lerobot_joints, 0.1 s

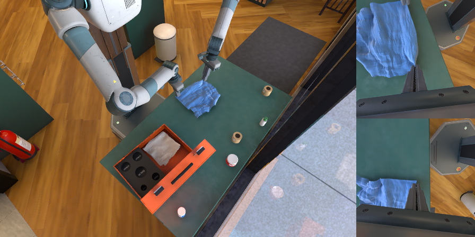R joints 56 15 -106 104 -133 68 24, 404 52 31, 4 17 -98, -97 24 0, 1. L joints 73 46 -125 105 67 -41 -35, 455 257 30, -4 -18 -98, -97 24 0, 3. Torso joints 928. Base. Camera 920 -534 1103, -33 37 -87, 76 65 -1
{"right_j1.pos": 56.1, "right_j2.pos": 14.6, "right_j3.pos": -105.9, "right_j4.pos": 104.3, "right_j5.pos": -133.1, "right_j6.pos": 68.1, "right_j7.pos": 24.1, "right_grip.pos": 1, "left_j1.pos": 73.5, "left_j2.pos": 46.4, "left_j3.pos": -125.4, "left_j4.pos": 105.4, "left_j5.pos": 67.5, "left_j6.pos": -40.8, "left_j7.pos": -35.1, "left_grip.pos": 2, "t1.pos": 928.3, "forward.pos": 0.0, "left.pos": 0.0, "turn_left.pos": 0.0}

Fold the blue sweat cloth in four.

{"right_j1.pos": 55.4, "right_j2.pos": 14.4, "right_j3.pos": -106.3, "right_j4.pos": 104.0, "right_j5.pos": -133.9, "right_j6.pos": 67.9, "right_j7.pos": 24.4, "right_grip.pos": 0, "left_j1.pos": 72.6, "left_j2.pos": 46.5, "left_j3.pos": -125.5, "left_j4.pos": 105.1, "left_j5.pos": 66.4, "left_j6.pos": -40.3, "left_j7.pos": -34.7, "left_grip.pos": 5, "t1.pos": 928.4, "forward.pos": 0.0, "left.pos": 0.1, "turn_left.pos": 0.0}
